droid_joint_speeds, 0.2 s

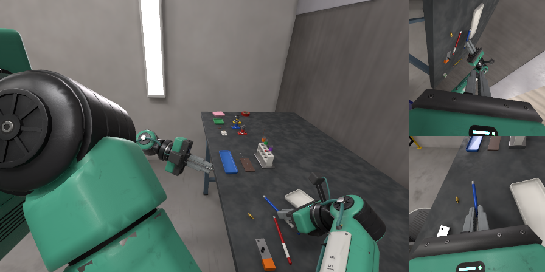R joints -33 36 53 101 -91 79 -64, 340 -628 56, 61 38 -69, 53 -85 0, 7. L joints 43 -10 -71 82 -92 36 63, 387 -388 165, -24 -95 -19, 33 -26 91, 6. Torso joints 658. Camera -98 -409 517, 89 7 -45, 10 -99 5

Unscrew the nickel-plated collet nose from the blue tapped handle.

[-0.04, -0.15, 0.02, 0.07, -0.39, -0.34, 0.51, 1.00, 0.00, 0.00, 0.00, 0.00, 0.00, 0.00, 0.00, 1.00, 0.000]
